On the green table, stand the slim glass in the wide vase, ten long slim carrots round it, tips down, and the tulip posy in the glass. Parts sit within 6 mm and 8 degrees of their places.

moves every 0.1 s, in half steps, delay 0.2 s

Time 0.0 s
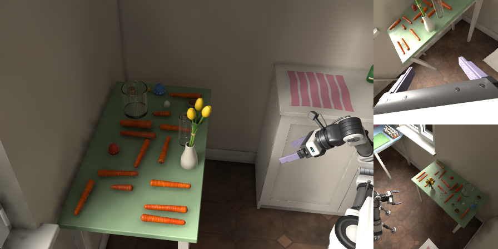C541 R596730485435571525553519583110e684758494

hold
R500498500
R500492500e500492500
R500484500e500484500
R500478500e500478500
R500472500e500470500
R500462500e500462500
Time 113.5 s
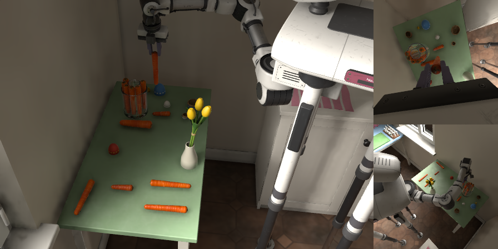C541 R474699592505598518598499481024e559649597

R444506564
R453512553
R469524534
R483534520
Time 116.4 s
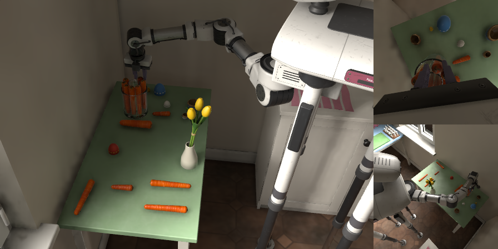C541 R456745611503598519598501482031e544676599

R512460427496480495505
R515482398495468494500
R519504384494460492500
R520518378494454492500
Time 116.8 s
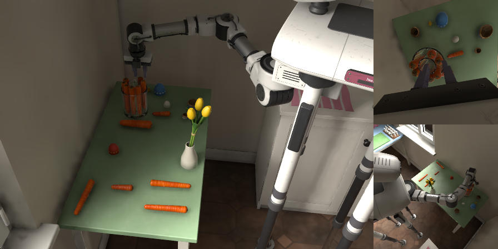C541 R458736600502598518600499493031e545670599

R520524378494450492500
R520528378492446491500
R520530378491444492500
R518530379491442492500e470524489
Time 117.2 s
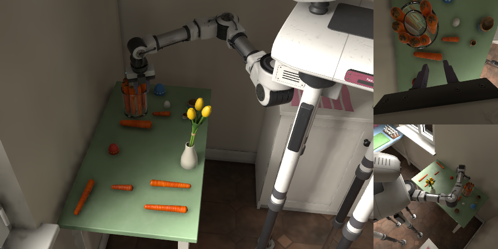C541 R463739574502599515596494528036e545670599

R518528379491440492500e464528486
R518528379490440495500
R520528378490440495500
R521528380492442497500
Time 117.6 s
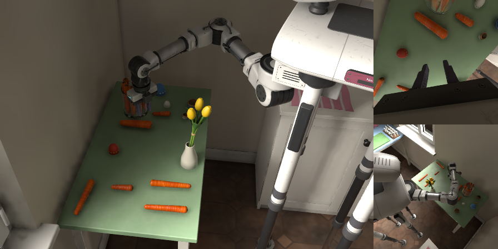C541 R467745548502600509574493567036e539674596

R521528380492444497500
R519530381493448498500
R518534382493452498500
R518542385493458501500
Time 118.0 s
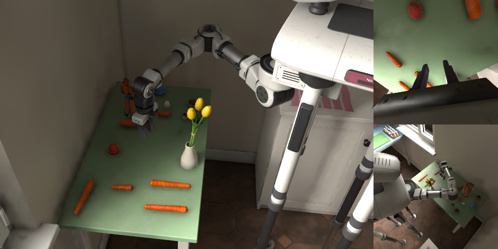C541 R472751522502600504539496592036e529678590

R517552391494464500500
R516562410496476501500
R511568436497488500500
R506562464498494501500
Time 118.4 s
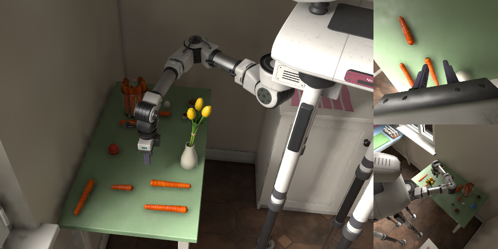C541 R476761498502600500510500600036e516685579

R503548485
R500524497
R500508500
hold
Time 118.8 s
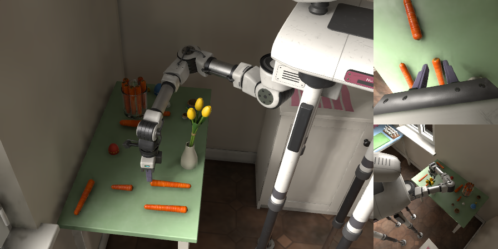C541 R478773491501600499506501600036e510692573

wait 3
R500498500
hold
R498498501
hold
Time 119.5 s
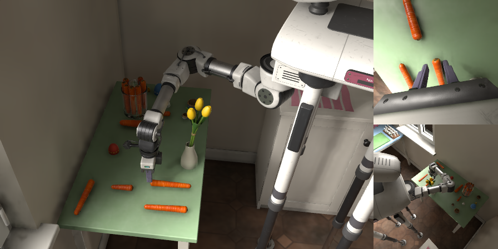C541 R477773491501600499506501600036e510693573

hold
hold
R502516499
R502530499
R500540500499502498500
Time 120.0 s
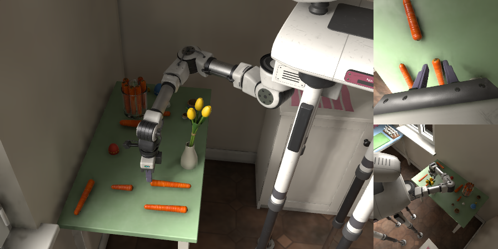C541 R477773491501600499506501600036e511692573

R501542502
R503536500500500500500
R500526500
R499514498
